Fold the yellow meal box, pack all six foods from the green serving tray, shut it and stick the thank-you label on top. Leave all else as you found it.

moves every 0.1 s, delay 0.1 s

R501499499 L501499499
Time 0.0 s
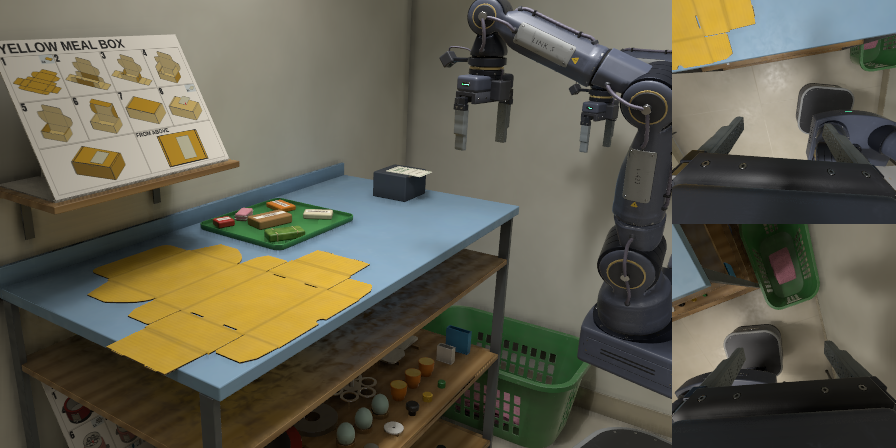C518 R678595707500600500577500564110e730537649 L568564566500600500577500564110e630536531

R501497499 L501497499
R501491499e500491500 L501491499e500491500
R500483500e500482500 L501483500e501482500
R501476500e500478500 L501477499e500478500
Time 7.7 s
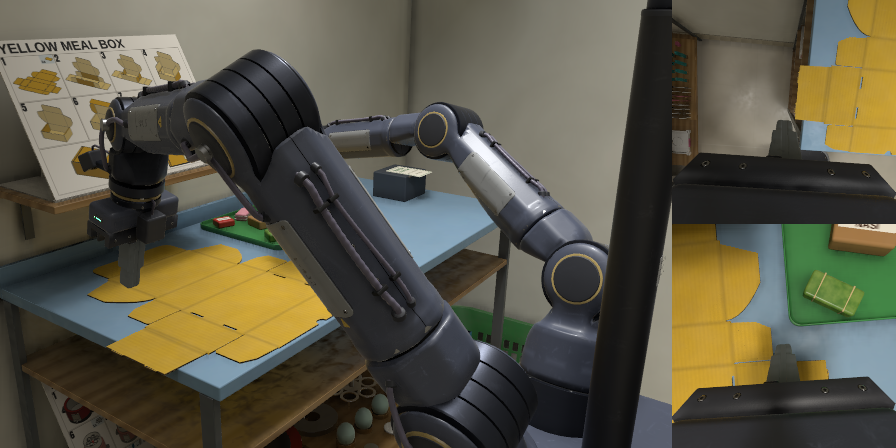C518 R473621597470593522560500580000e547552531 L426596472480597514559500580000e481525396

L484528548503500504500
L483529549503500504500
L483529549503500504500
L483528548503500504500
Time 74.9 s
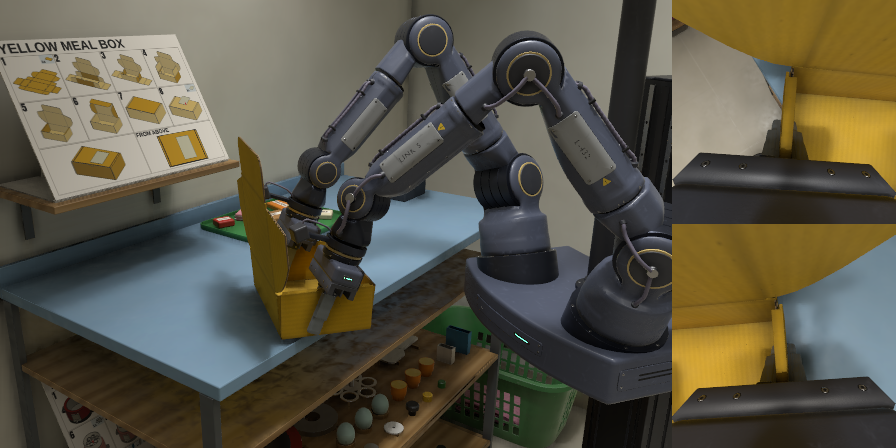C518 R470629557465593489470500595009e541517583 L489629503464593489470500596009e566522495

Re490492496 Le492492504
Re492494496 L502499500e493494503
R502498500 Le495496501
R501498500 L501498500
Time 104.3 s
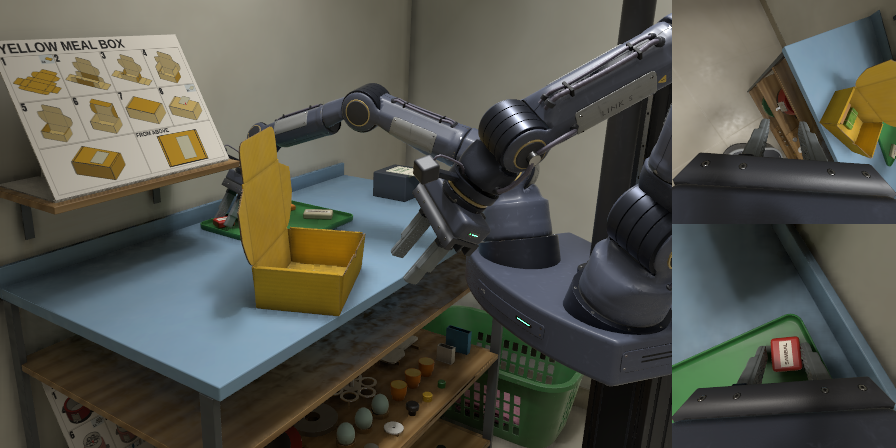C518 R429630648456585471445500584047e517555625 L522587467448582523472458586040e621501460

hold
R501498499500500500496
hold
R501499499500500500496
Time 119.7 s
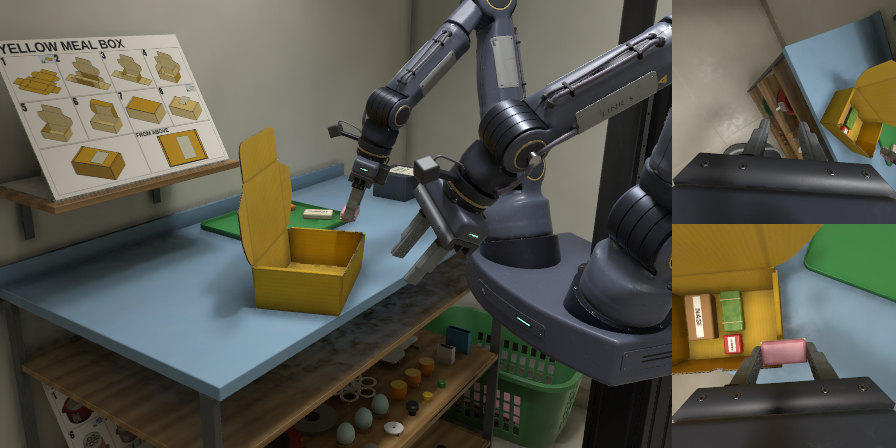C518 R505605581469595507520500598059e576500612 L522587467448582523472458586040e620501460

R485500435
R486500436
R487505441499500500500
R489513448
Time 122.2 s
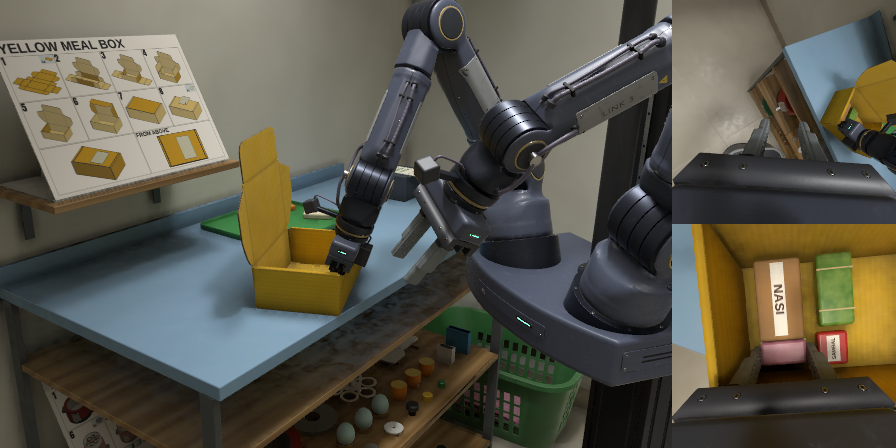C518 R495631540469595506520500598061e543510569 L522587467448582523472458586040e621501460

hold
hold
R501490501
R501474501
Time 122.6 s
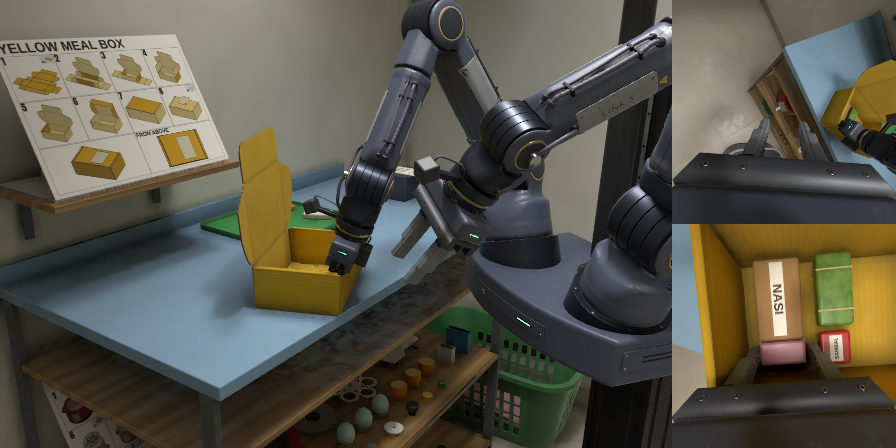C518 R496631540470595506520500598067e543510568 L522587467448582523472458586040e621501460

R501459501
R500450501
R503453514500500499500
R509468537500500498500
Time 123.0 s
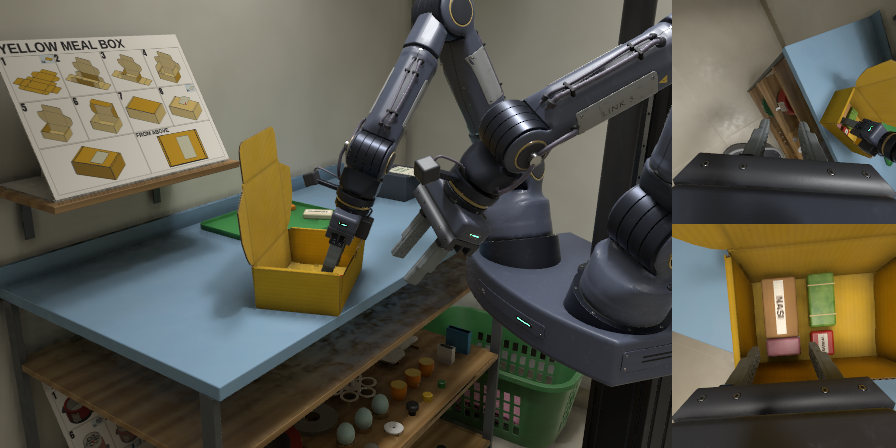C518 R495615540469595506520500598067e550504579 L522587467448582523472458586040e621501460

R514485556500499497500
R515494564500499497500
R516498568500499497500
R517499568500499496500
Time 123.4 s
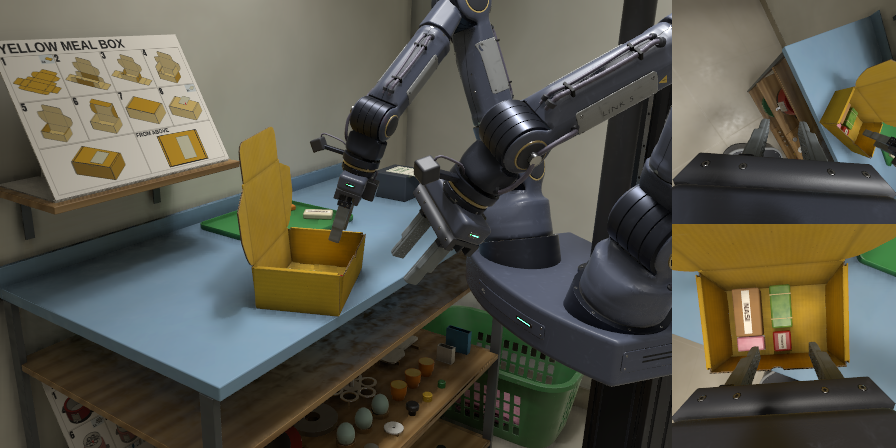C518 R500606562473596505519500598067e562500599 L522587467448582523472458586040e621501460

R517499568500499496500
R516499568500499497500
R513500567500498497500
R509501570500498496500
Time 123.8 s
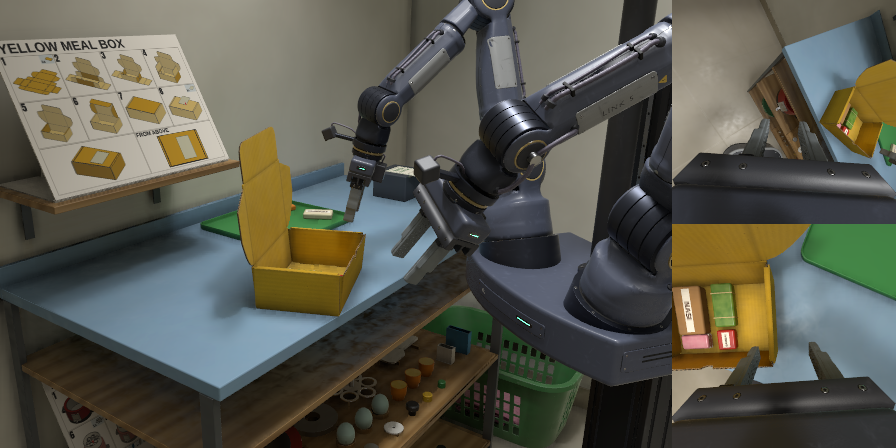C518 R508606591477597504517500599067e577500613 L522587467448582523472458586040e621501460

R501503570500498495500
R491505568500498494500
R481507566500498494500
R474509565500498494500
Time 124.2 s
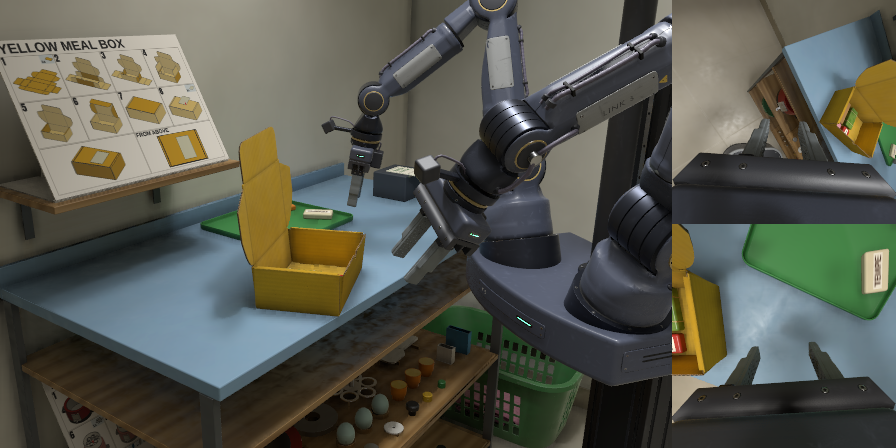C518 R508607622485599502514500599067e578500614 L522587467448582523472458586040e621501460

R472510563500497494500
R470510564500497495500
R470510564500497495500
R470510563500497494500
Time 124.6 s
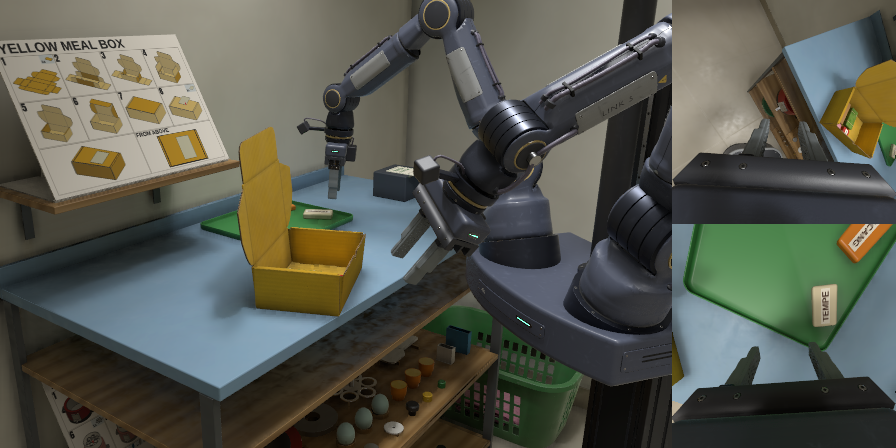C518 R496611650494600500510500599067e553508614 L522587467448582523472458586040e621501460

R477508548500498496500
R490503521
R499499504501500500500
hold
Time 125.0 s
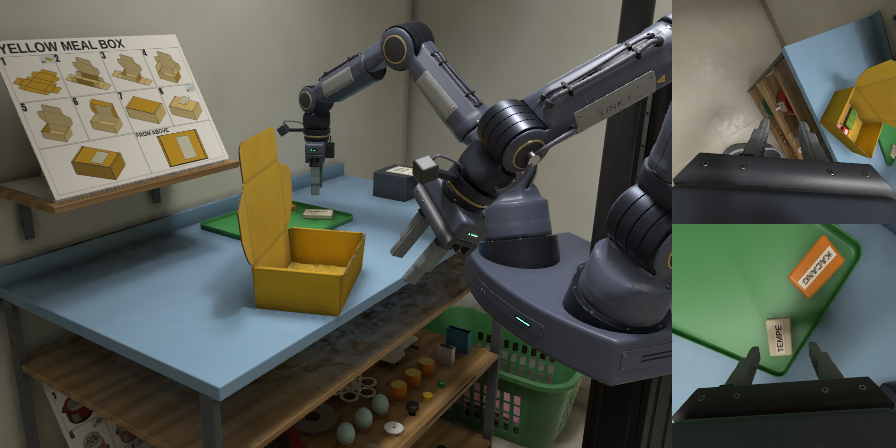C518 R487615670500600499507501600067e538521621 L521587467448582523472458586040e621501460

hold
hold
hold
R501498498
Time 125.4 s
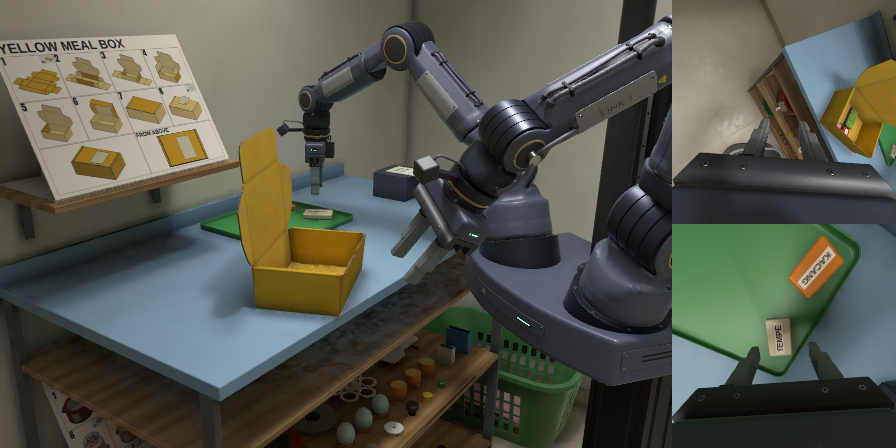C518 R487615670500600500508500600067e537521621 L522587467448582523472458586040e621501460

hold
hold
hold
R502512497500501500496
R503525495
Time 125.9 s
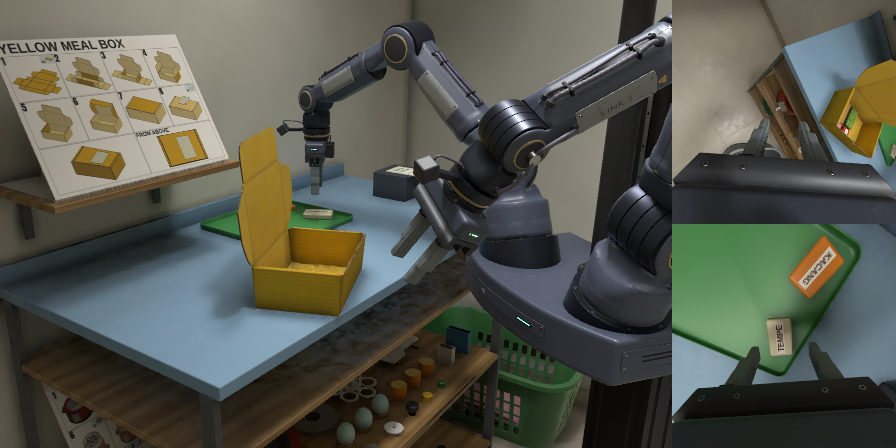C518 R487615670500600500508500600067e538521621 L522587467448582523472458586040e621501460

R503528495500501500500
R502525497
R501521499500500501496
R502519499
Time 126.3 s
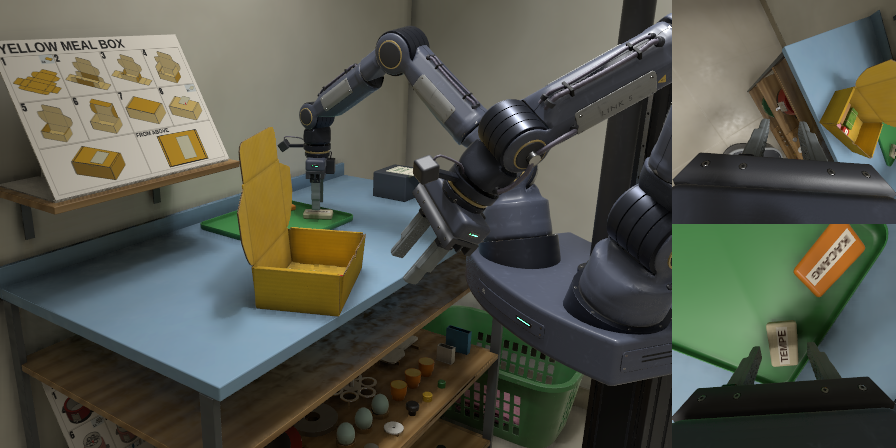C518 R487626668500600500509500600063e534525622 L522587467448582523472458586040e621501460

R502511500500500500500
hold
hold
hold
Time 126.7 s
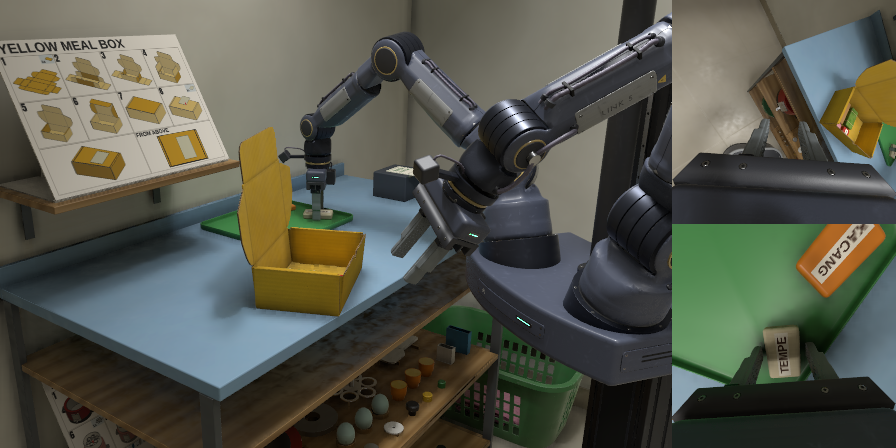C518 R488632668500600500509500600059e533527623 L522587467448582523472458586040e621501460

R501499499500500500503
R501499499500500500496
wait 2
R501498500500500500496
R500499500500500500496
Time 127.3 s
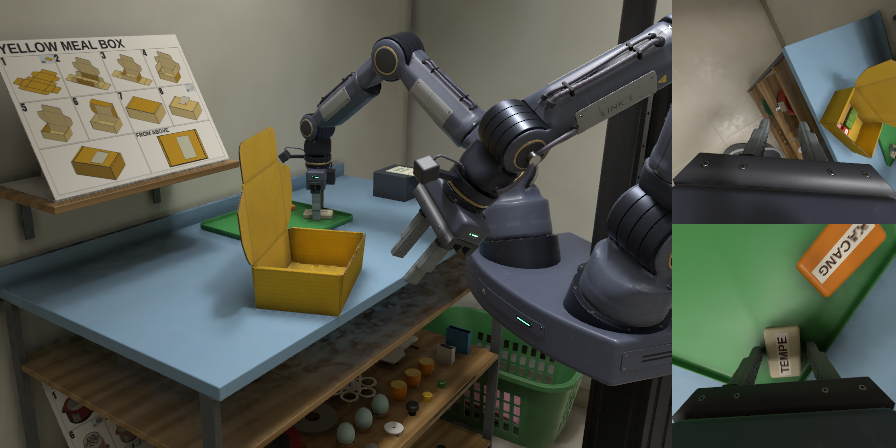C518 R488632668500600500509500600060e533527623 L522587467448582523472458586040e621501460

R500499500500500500496
hold
R502499500500500501496
R502499500500500501496
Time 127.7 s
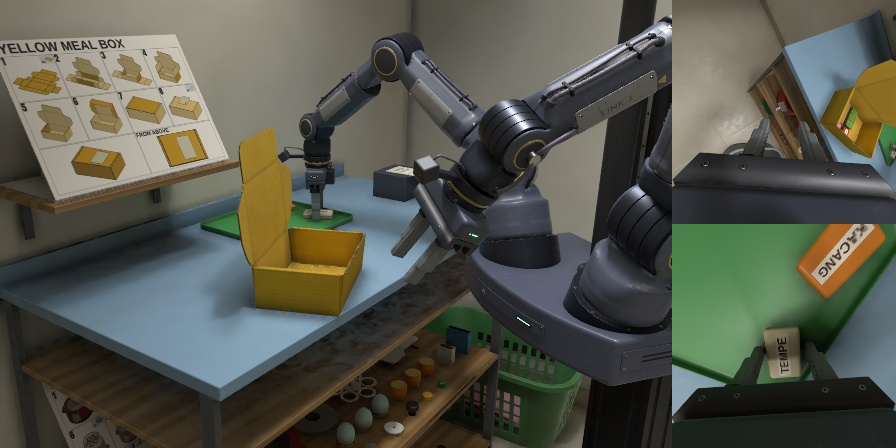C518 R487631668500600500509500600056e532527623 L522587467448582523472458586040e621501460

R501499500500500500496
R500499499500500500496
hold
R501499500500500500496
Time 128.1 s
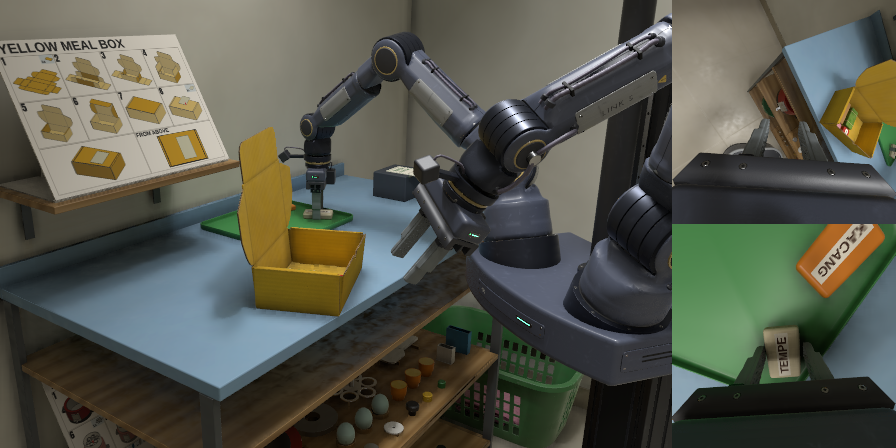C518 R487632668500600500509500600047e533527623 L522587467448582523472458586040e621501460

hold
hold
R501499499500500500496
R501499499500500500496
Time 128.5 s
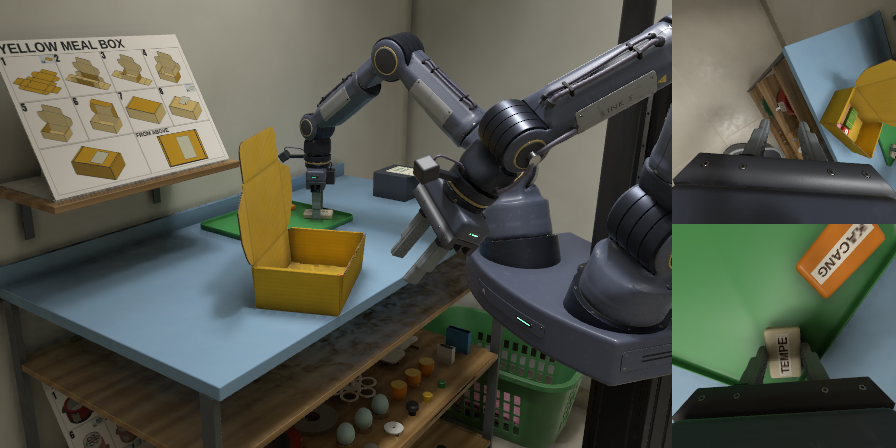C518 R487632668500600500509500600044e533527623 L522587467448582523472458586040e621501460

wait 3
R501497500
R501486500
R501474500
R502468499
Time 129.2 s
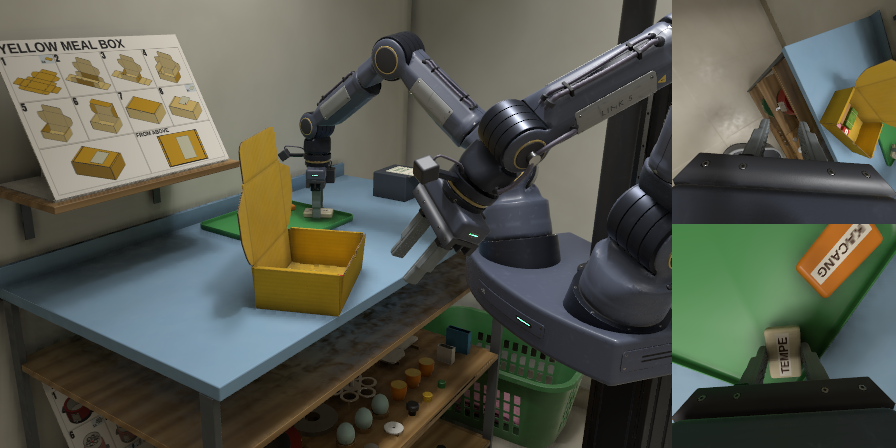C518 R487629668500600500509500600044e533526623 L522587467448582523472458586040e621501460

R501470499
R501482500
hold
hold
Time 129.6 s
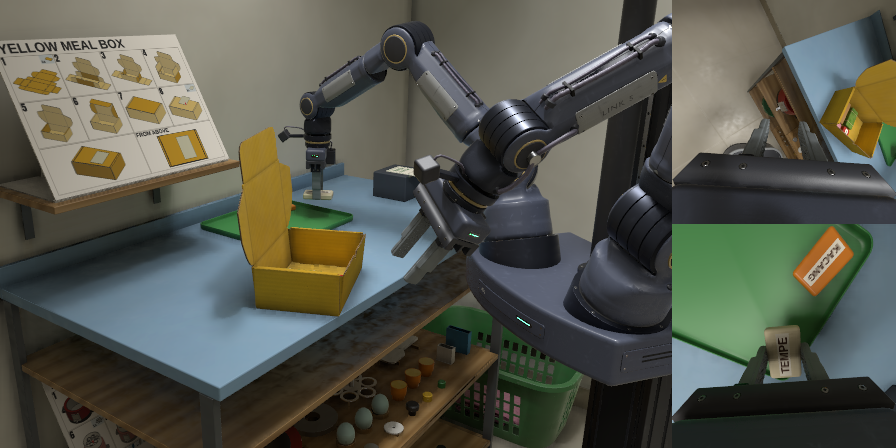C518 R488618668500600500509500600044e537521621 L522587467448582523472458586040e621501460

R512492472500485500500
R524484443500470500500
R529480433501465501500
R529482433500464500500
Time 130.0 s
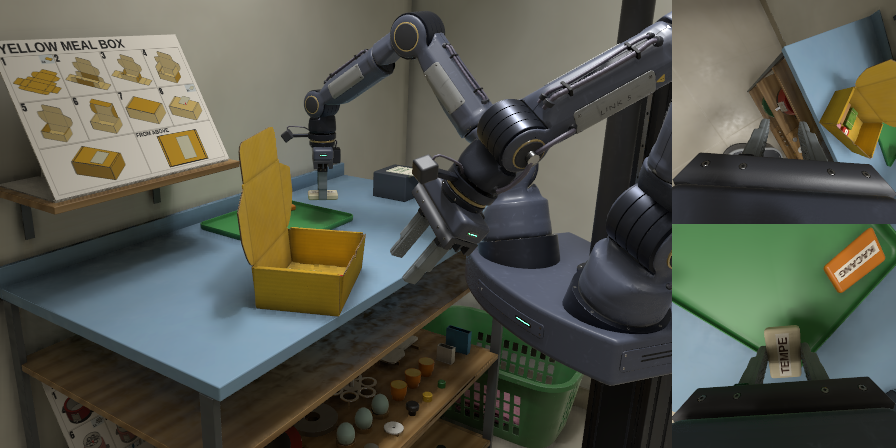C518 R492615656500600500487500599044e545513617 L522587467448582523472458586040e621501460

R528483433499464499500
R526483434500465499500
R520486432500466500500
R512490433499470500500
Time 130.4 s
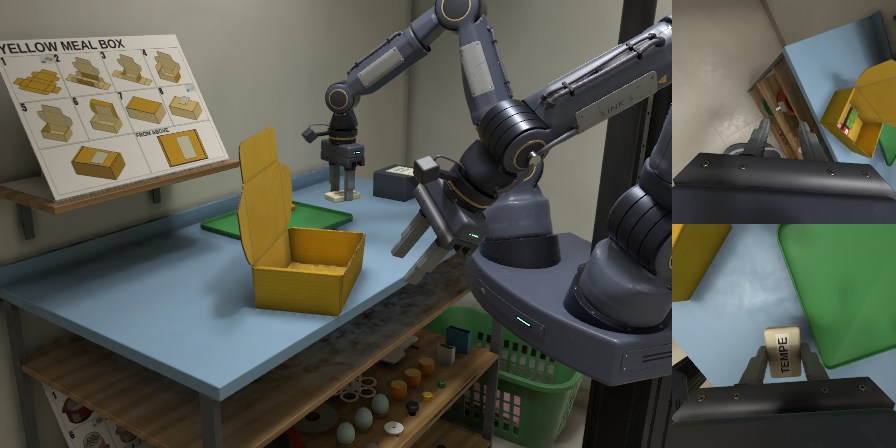C518 R504608627499600500437499578044e566502612 L522587467448582523472458586040e621501460

R502494433499473499500
R494497434500477499500
R489500434500480500500
R486502437499481500500
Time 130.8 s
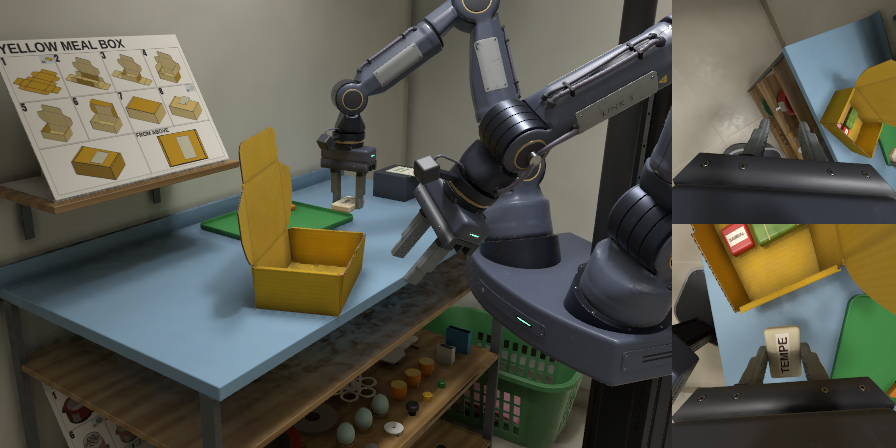C518 R505605597500600500411500545044e568501610 L522587467448582523472458586040e620501460

R487511446499484500500
R491522458499488500500
R496532478499493501500
R499538496
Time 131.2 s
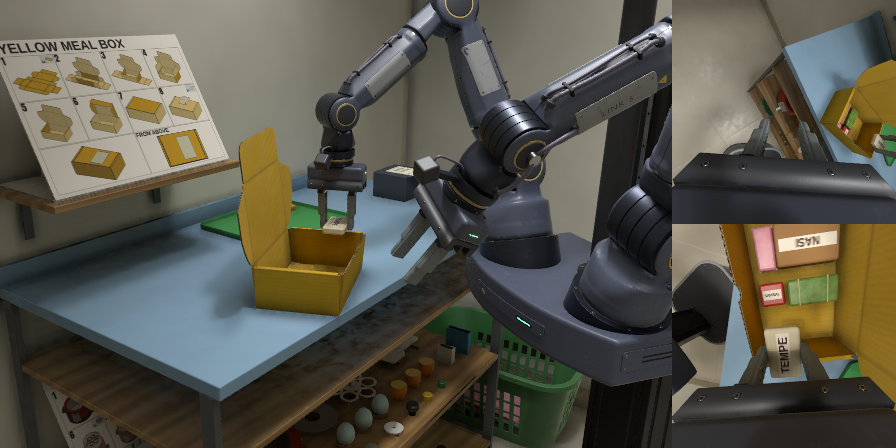C518 R499610573501600500403500522044e554504602 L522587467448582523472458586040e621501460

R501535503
R501530503e481510488
R501523501
R501519500
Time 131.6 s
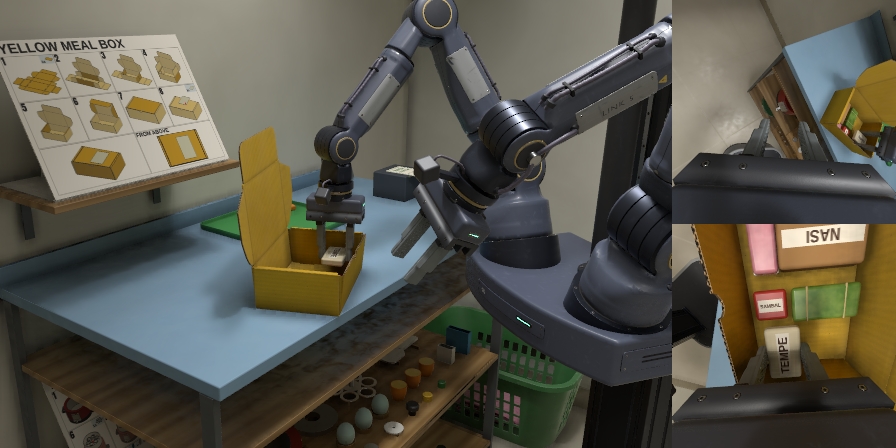C518 R499626572500600500402500520044e544508597 L522587467448582523472458586040e621501460

R500511498
R500504496
R500500496
R500499499500500500500
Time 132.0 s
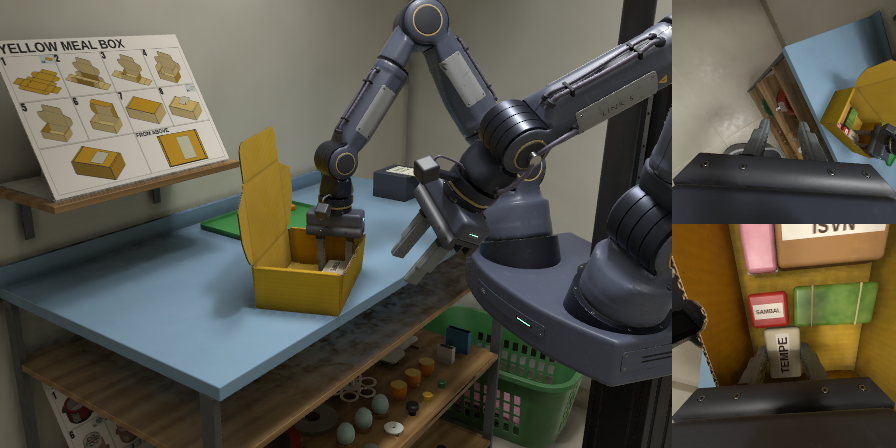C518 R499632571500600500402500520044e540510594 L522587467448582523472458586040e621501460

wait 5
R501500501
hold
hold
hold
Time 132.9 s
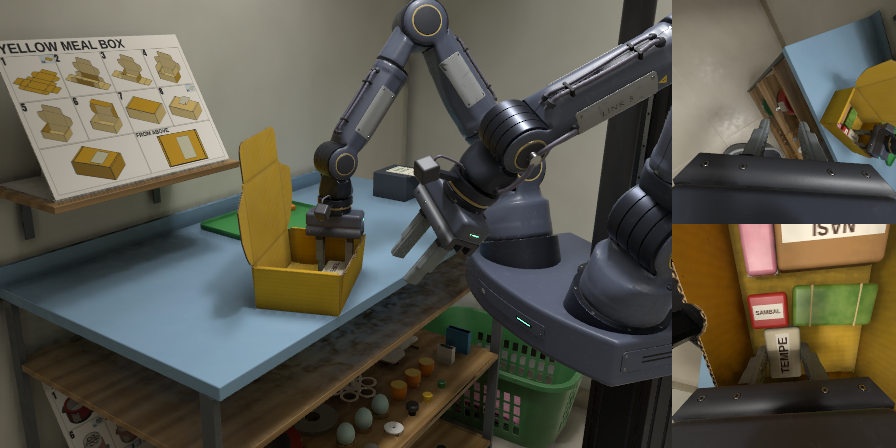C518 R499632571500600500402500520044e540510594 L522587467448582523472458586040e621501460

R501499500500500500514
R501499500500500500508
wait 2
R501499501500500500496
hold
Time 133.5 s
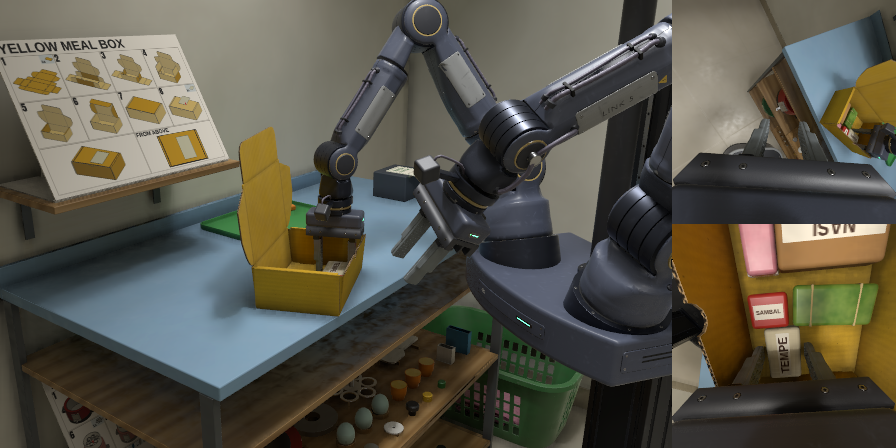C518 R499632571500600500402500520052e540510594 L522587467448582523472458586040e621501460

R501491500
R501474500
R501458500
R501450501
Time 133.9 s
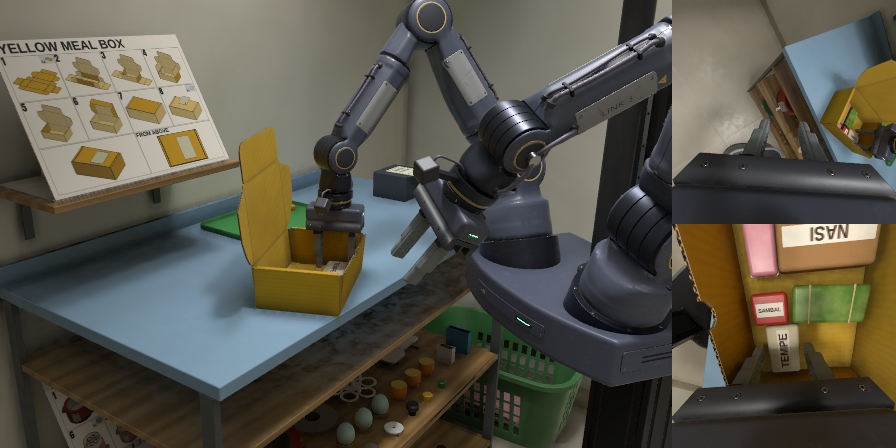C518 R499626571500600500402500520054e544508596 L522587467448582523472458586040e621501460

R503454509500505501500
R506468523500514501503
R511484539499523502500
R514493554499532503500
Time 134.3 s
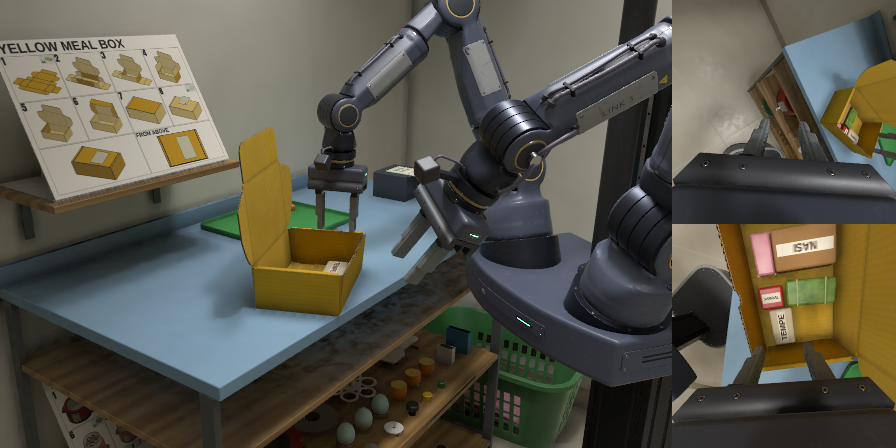C518 R500608575498600500405499530054e557502603 L522587467448582523472458586040e621501460

R515497561499536504500
R513499562499537504496
R506500564499537504500
R496502566499538504500
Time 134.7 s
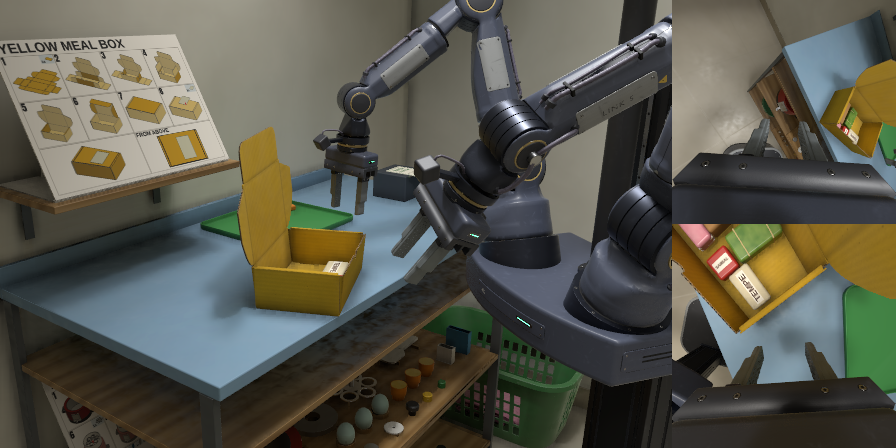C518 R506606601493600500432495573057e572500611 L522587467448582523472458586040e621501460

R484503564500536504500
R472505563500534503500
R465506561500532504500
R461507561500532504500
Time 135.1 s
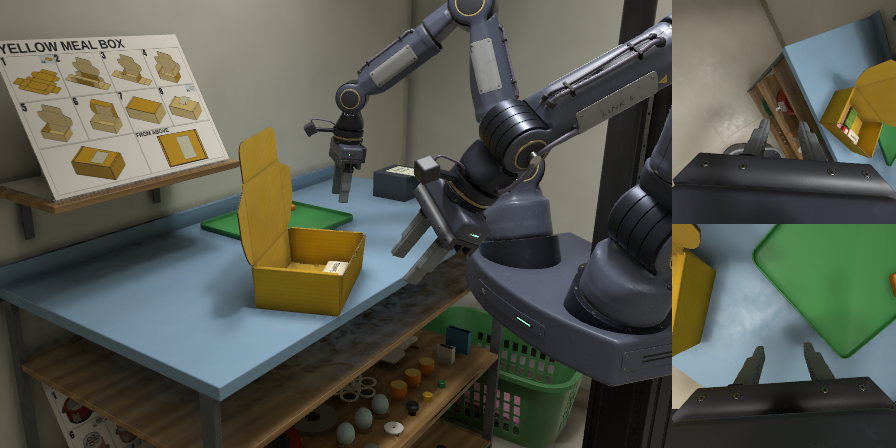C518 R499608629488599504482494598053e566502612 L522587467448582523472458586040e621501460

R460507561500532504500
R460507560500531504503
R461506560500530504500
R461506559499531504500
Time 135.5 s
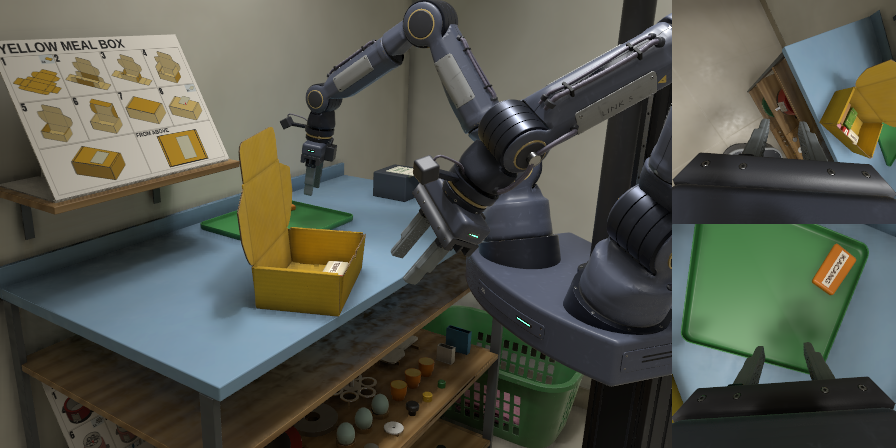C518 R482611657486599510531495595053e545512614 L522587467448582523472458586040e621501460

R463506554499529504496
R467506549500525504500
R470505544500523504500
R481503527500515503506
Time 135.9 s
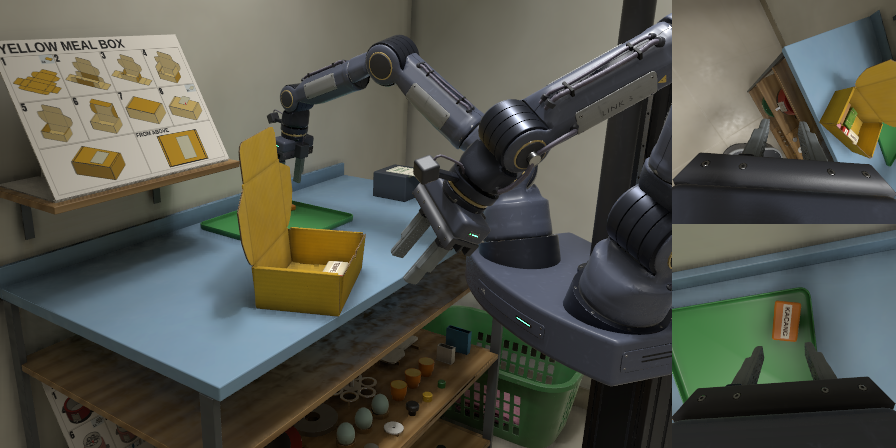C518 R466614682487598514569499573056e528532622 L522587467448582523472458586040e621501460

R492502510
hold
R501498498500500500500
hold
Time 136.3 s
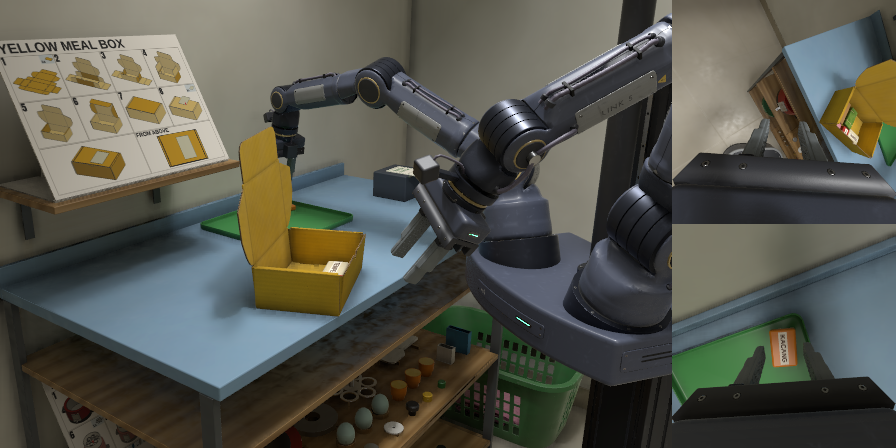C518 R461615689487598516578501563052e524541627 L522587467448582523472458586040e621501460

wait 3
R501499499
R501499498
hold
R501498499
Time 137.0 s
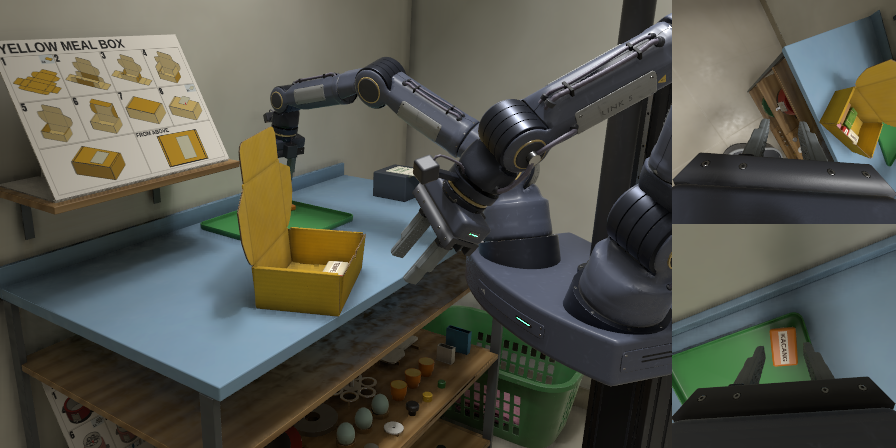C518 R461615689487598516578500562052e524541626 L522587467448582523472458586040e621501460

hold
hold
R503512497500500500510
R504524496500501500500
R503527496
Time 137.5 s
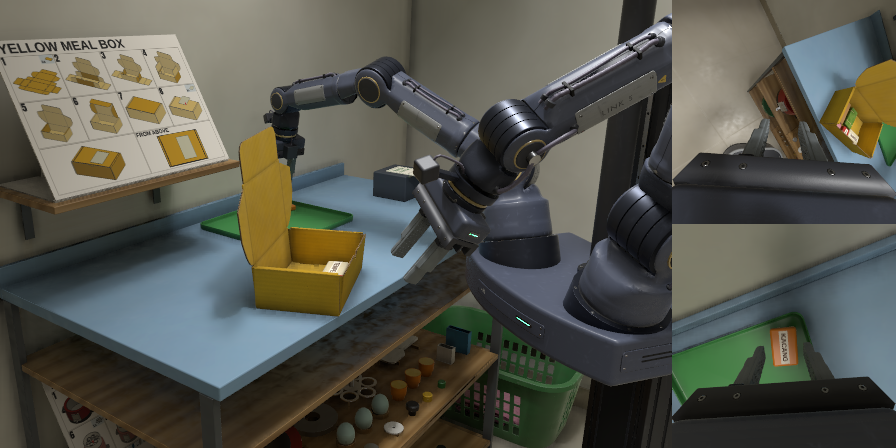C518 R461617688487598516578500562052e524541626 L522587467448582523472458586040e621501460

R503524498
R502521499
R502519499
R501511499
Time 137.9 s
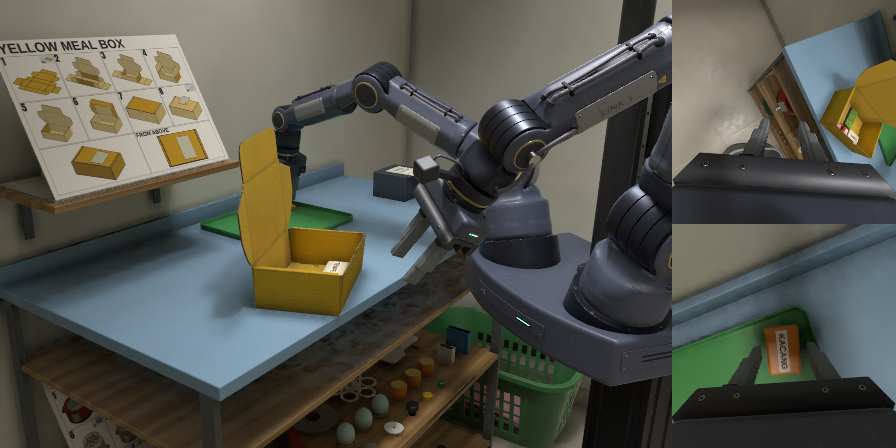C518 R462628687487598516579500562062e522544626 L522587467448582523472458586040e621501460

R501502500
hold
hold
R501499500501500500496
hold
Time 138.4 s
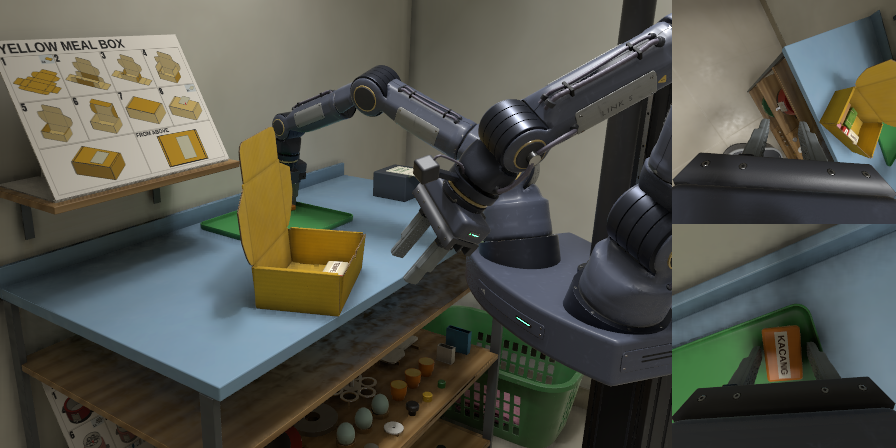C518 R462632687487598516579500562062e522546627 L522587467448582523472458586040e621501460

hold
R501498499500500500496
hold
R501498500500500501496
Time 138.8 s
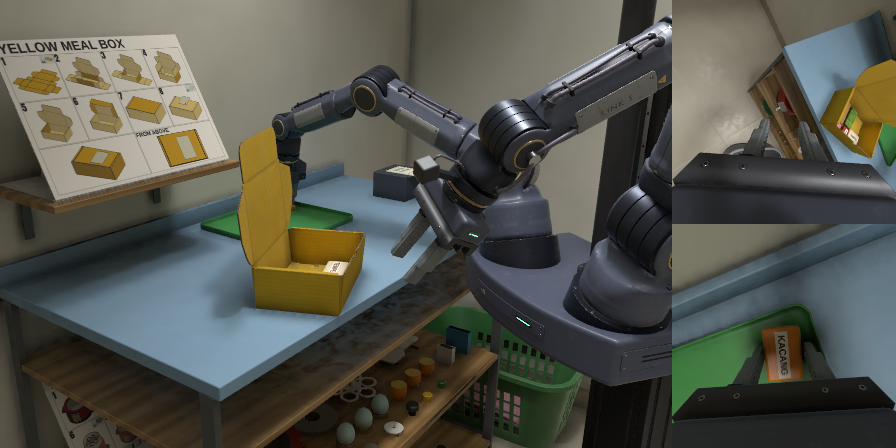C518 R462632687487598516579500562054e522546626 L522587467448582523472458586040e621501460

hold
R501499500500500500496
R501499499
R502499499500500500496
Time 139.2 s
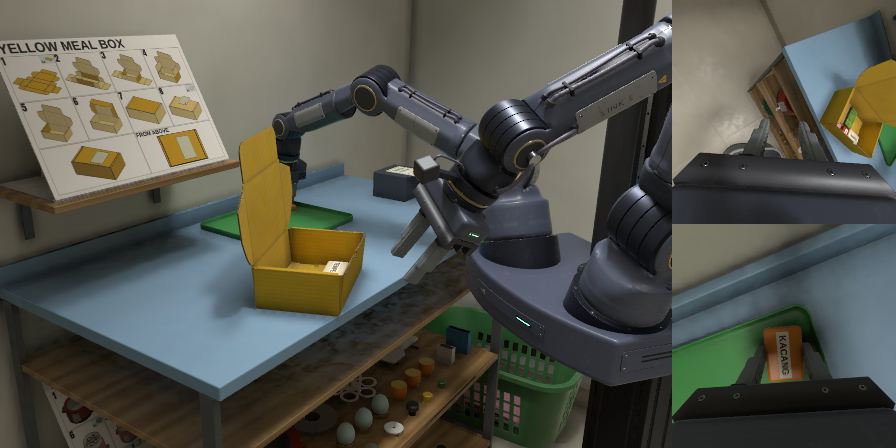C518 R462631687487598516579500562049e522546626 L522587467448582523472458586040e621501460

R501497499
R501486499
R501474500
R502469500
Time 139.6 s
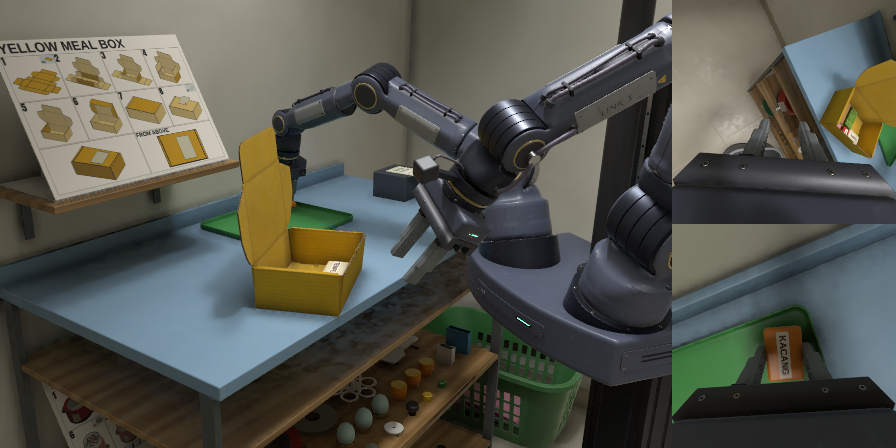C518 R462628687487598516579500562049e522544626 L522587467448582523472458586040e621501460

R501471499
R500482499
R501493500
R502499500
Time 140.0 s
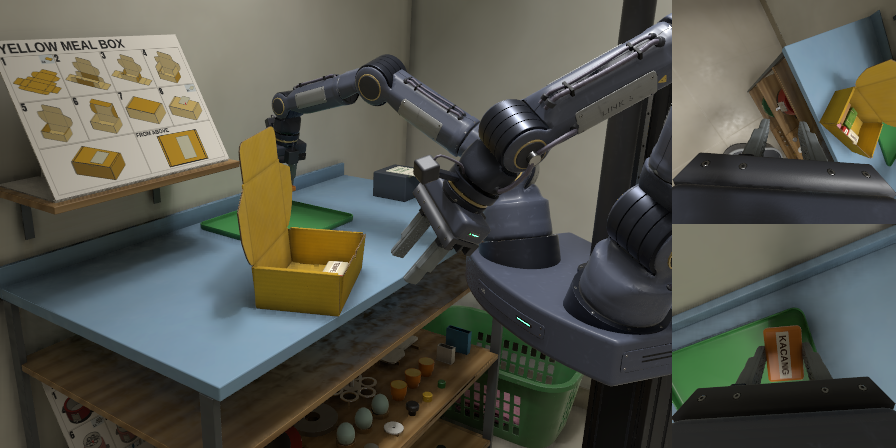C518 R462618687487598516579500562049e524540625 L522587467448582523472458586040e621501460

hold
R503498496
R512494478500496500500
R523490459500492500500
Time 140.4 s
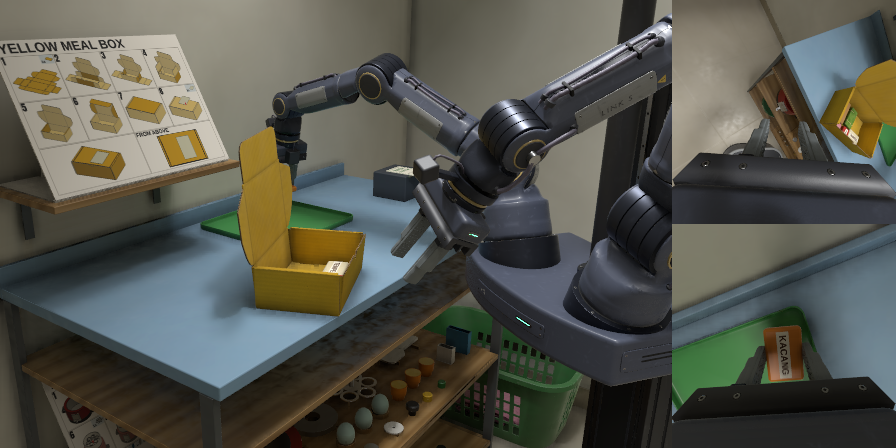C518 R463618686487598516578500562049e525539625 L522587467448582523472458586040e621501460

R530487447500490500500e525451470
R533488443500489500500
R534488442500489499500
R535487440499488499500
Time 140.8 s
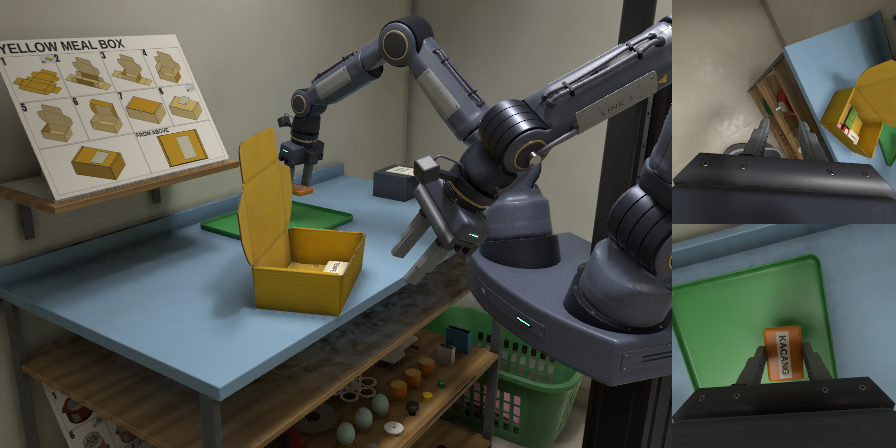C518 R475613662484598515567500574049e536519613 L522587467448582523472458586040e621501460

R534488440499488499500
R534488440500488499500
R532488440500489499500
R529489439500489499500
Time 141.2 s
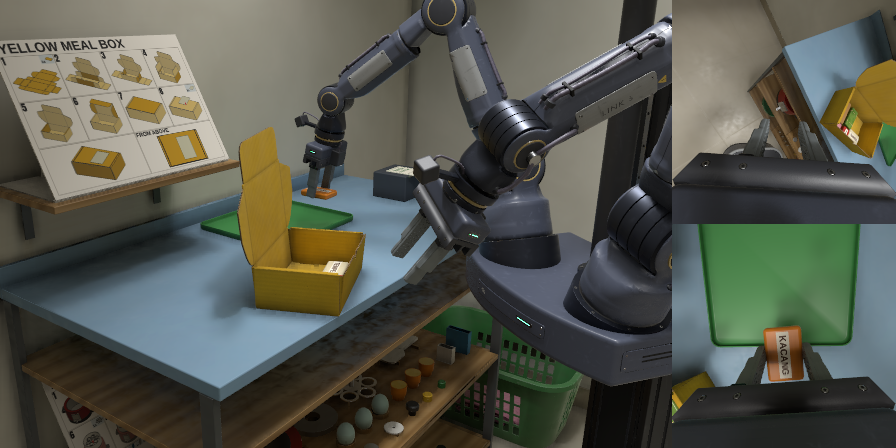C518 R490608636482598511553500585049e556504607 L522587467448582523472458586040e621501460

R520491438500489499500
R508493437499489500500
R494496438499490500500
R484499440500491499500
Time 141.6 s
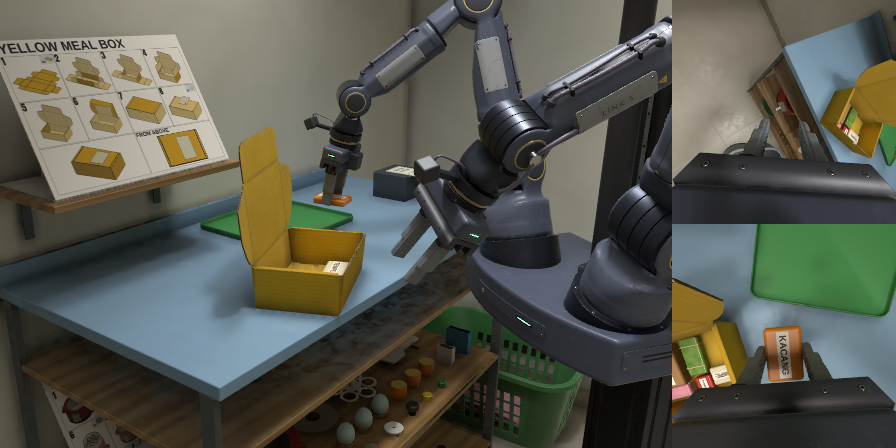C518 R496605608480598507537501593049e570500608 L522587467448582523472458586040e620501460

R478500442500491499500
R475501441500491500500
R479509451500493501500
R485522465499495501500
